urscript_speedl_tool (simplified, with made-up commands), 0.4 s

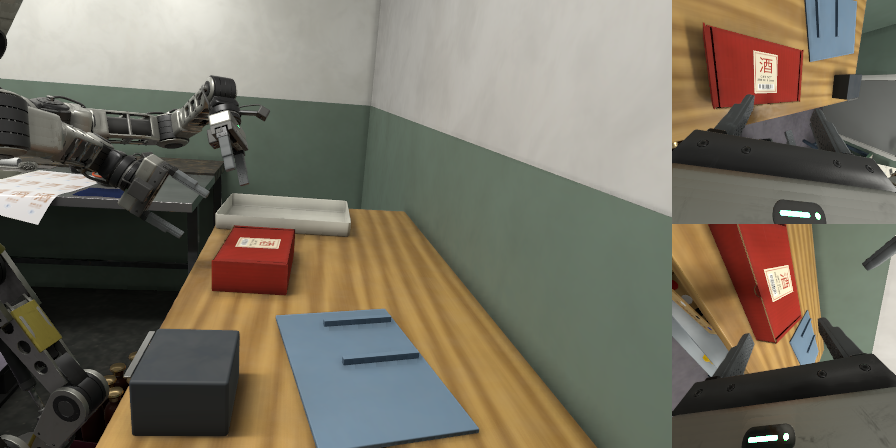R -272 272 911, 86 52 5, 52 -86 1, 90. L -199 205 1012, 30 79 -54, -17 -51 -84, 80. Base. Camera 411, 2 29 96, 100 -7 0

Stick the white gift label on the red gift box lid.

right: speedl(in_tool([0.000, 0.001, -0.001, 0.00, 0.00, 0.00]), a=5)
right: rq_move(46)
left: speedl(in_tool([0.002, 0.000, -0.006, 0.00, 0.00, 0.00]), a=5)
left: rq_move(70)
set_base([0.000, 0.000, 0.000])
